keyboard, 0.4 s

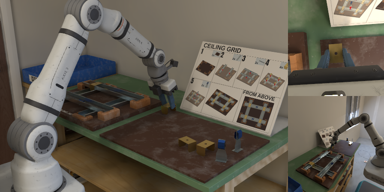R 79 573 1541, 25 93 26, 71 0 -70, 34. Camera 1471, -1 33 94, 100 3 0

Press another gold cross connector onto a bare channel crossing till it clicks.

> a42 r47 w31 e1 x34
